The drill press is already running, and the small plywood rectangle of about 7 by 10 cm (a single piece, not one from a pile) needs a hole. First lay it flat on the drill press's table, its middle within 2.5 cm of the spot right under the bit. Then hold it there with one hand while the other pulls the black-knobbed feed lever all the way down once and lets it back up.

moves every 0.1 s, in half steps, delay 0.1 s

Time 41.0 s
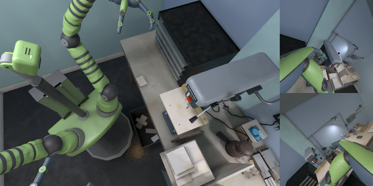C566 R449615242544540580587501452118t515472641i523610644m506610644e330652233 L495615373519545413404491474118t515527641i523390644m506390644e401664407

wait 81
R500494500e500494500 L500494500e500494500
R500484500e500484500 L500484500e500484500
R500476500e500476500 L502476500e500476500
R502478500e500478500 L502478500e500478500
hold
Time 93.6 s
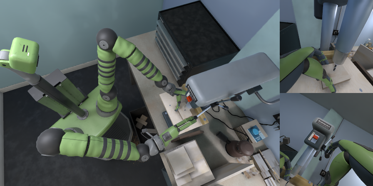C566 R554695288574555538549417525118t515472641i523611644m506611644e415650267 L568737327521579442406500466070t515503645i524418644m507418644e460640383

R506532503498500504500i498478502
R508532503498500504500
R508534503498500504500m501500500
R508534503498500504500
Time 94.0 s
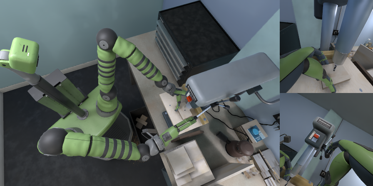C566 R555697289575553539548415524118t515472641i523611643m506611644e417651267 L568737327521579442406500466070t515503645i524418644m507418644e460640383

R508534503498500504500e519510512
R510534503
R509534505i498477503m501499500
R509532505m501498500
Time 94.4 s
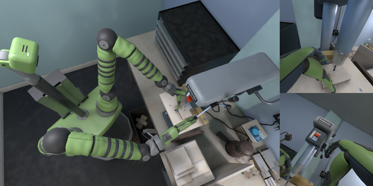C566 R556699289576552539546414524118t515472641i523611643m506612643e419652268 L568737327521579442406500466070t514503645i524418644m507418644e460640383

hold
Lt499487502
Ri498477504
Rm501498501
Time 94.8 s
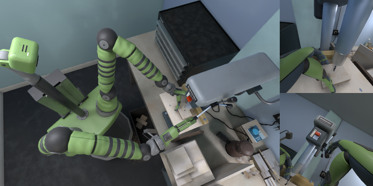C566 R556701289576551539546414523118t515472641i523611643m506611643e420653268 L568737327521579442406500466070t514503644i524418644m507418644e460640383

hold
Ri498477503
Rm500498501
Lt500487503
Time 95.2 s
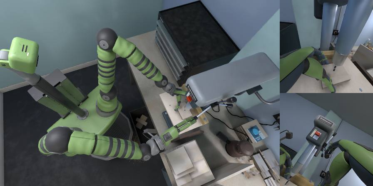C566 R556701289576551539546414523118t515472641i523610644m506611644e420653268 L568737327521579442406500466070t514503644i524418644m507418644e460640383

hold
hold
Rm501498500
hold
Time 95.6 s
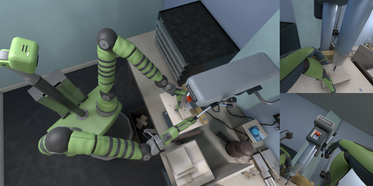C566 R556701289576551539546414523118t515472641i523610644m506611644e420653268 L568737327521579442406500466070t515503644i524418644m507418644e460640383

Ri499478503
hold
hold
hold
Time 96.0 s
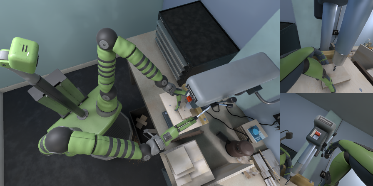C566 R556701289576551539546414523118t515472641i523610644m506611644e420653268 L568737327521579442406500466070t515503644i524418644m507418644e460640383

hold
Lt501487503i498509499
hold
R500512500i498479502
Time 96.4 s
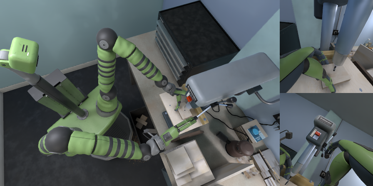C566 R556701289576551539546414523118t515472641i523610644m506611644e420653268 L568737327521579442406500466070t515503644i523418644m507418644e460640383

R492494497495500511500
R485470494492500515500m501498500
R477442491490500519500
R475418489490500519500i499484502m500501500
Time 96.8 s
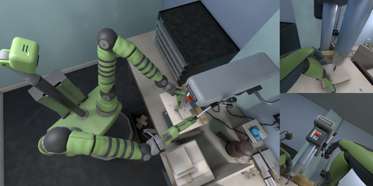C566 R555698289574555538549417525118t515472641i522602645m507609644e416650268 L568737327521579442406500467070t515504644i523418644m507418644e460640383

R481402492490500519500i499493501
R491396495490502519500i499499501m499501500
R502396498490502517500i499503500m499501500
R514398504492502515500i500506500
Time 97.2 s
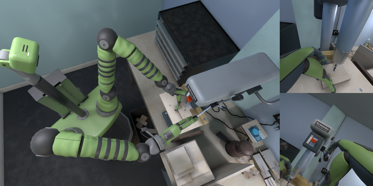C566 R552684288568565535558424530115t515472641i522594646m506610644e409646266 L568737327521579442406500466070t515503644i523418644m507418644e460640383

R525400509494502513500i500509499e519510526
R537408514495504509500i500509499
R548416522498508504500i500507499
R557426527500510500500i500505499
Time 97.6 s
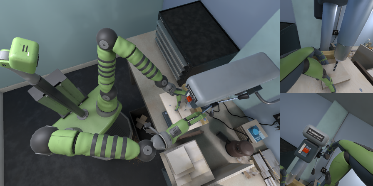C566 R556668289563570532563429532118t515472641i523607645m506610644e413649270 L568737327521579442406500466070t515503644i523418644m507418644e460640383

R567436532503512494500i500502499
R572448535505512489500
R578460535506512483500
R580472536509510477500
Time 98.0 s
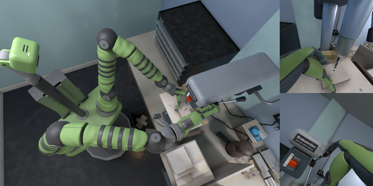C566 R567658293567568529563427527118t515472641i523611644m506610644e423655275 L568737327521579442406500466070t515504644i523418644m507418644e460640383

R582484536511508473500
R579494531511506471500i500499500e566560500
R573502529511504471500i500498500e567564498
R564506524509502475500
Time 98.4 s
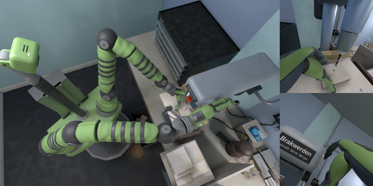C566 R581655299577557529553418520118t515472641i523611643m506611644e434665276 L568737327521579442406500466070t515504644i523418644m507418644e460640383

R556508521509500477500
R550508518508500481500
R546510518506500483500
R539502515506500487500
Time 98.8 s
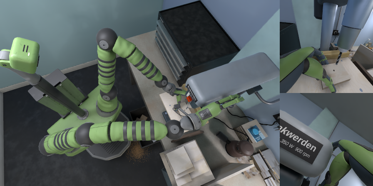C566 R591655302583546531543411516118t515472641i523610643m506611644e443675276 L568737327521579442406500466070t516504644i523418644m507418644e460640383

R527488509
R513480506
R504480504i500500501
R498488504500500498500i500501500 Lt499486503i500508499
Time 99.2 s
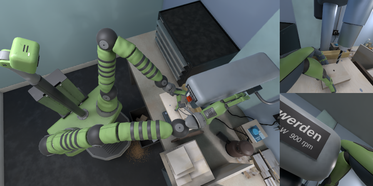C566 R596654304585542531539409514118t515472641i523609644m506611644e450685276 L568737327521579442406500466070t516504644i523418644m507418644e459640383

hold
hold
hold
hold
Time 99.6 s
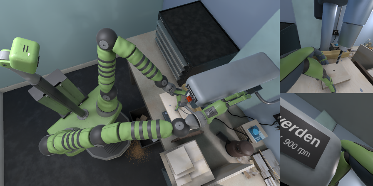C566 R596653304586541531539409514118t515472641i523610644m506611644e450686276 L568737327521579442406500466070t515504644i523418644m507418644e460640383

hold
hold
R496498500 Lt499487503
R487494494 Lt499494502i500504500m499502500
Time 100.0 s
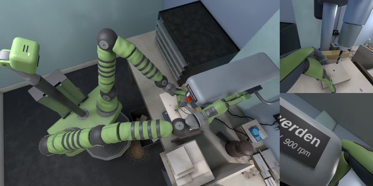C566 R596653304586541531539409514118t515472641i523610644m506611644e450686276 L568737327521579442406500466070t515504644i523418644m507418644e460640383

R473490487 Lt500501500i500499500m500499500
R454482480
R437478472 L496498502t500501500i500498500m500497500
R422476465 L493488511i500498500m499496500
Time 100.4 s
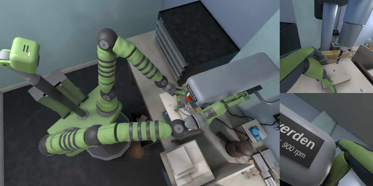C566 R592652301586541531538409514118t515472641i523610644m506611644e442674274 L568737328521579443406500466073t516506644i524417644m508419644e459640383

R413476453 L489474525t499502499i500496500m499495500
R410480443 L478454546496500500500t499508501i500490500m499486500
R413484433 L468438563492500497500t499508501i500490500m499483500
R423490433 L459430576487500494500t500505501m498485499
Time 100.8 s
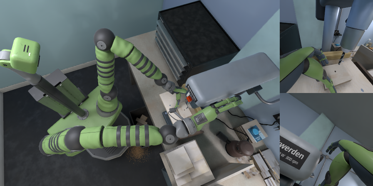C566 R580648294586541531538409514118t515472641i523610644m506611644e427658268 L566733332521579442406500466086t515511645i524409644m507409644e452639382

R435494438 L454430581483500494500t500502500m499494499
R451496452 L457440571483500494500m500503500
R464496466 L465454556486500496500m500505501
R478498479 L478472534
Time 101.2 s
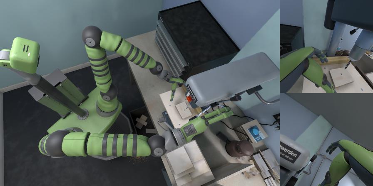C566 R570647285586541531538409514118t515472641i523610644m506611644e418652264 L560722344524573435406500466096t515514645i524405644m506402643e437642389

R487498488 Lm500502500
hold
hold
hold
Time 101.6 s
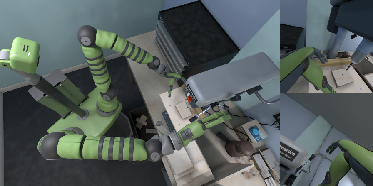C566 R568647283586541531539409514118t515472641i523610644m506611644e417651263 L558720347524571434406499466095t515515645i524405644m506404644e435642389

hold
hold
R494496501
R492494501
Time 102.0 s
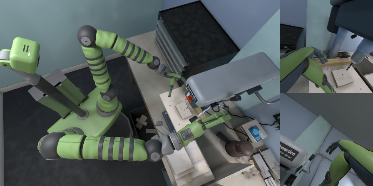C566 R568647283586541531539409514118t515472641i523610644m506611644e417651263 L558720347524571434406499466095t515515645i524405644m506404644e435642389

hold
hold
hold
hold
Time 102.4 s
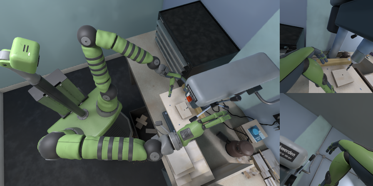C566 R568647283586541531539409514118t515472641i523610644m506611644e417651263 L558720347524571434406499466095t515515645i524405644m506404644e435642389

hold
hold
hold
hold
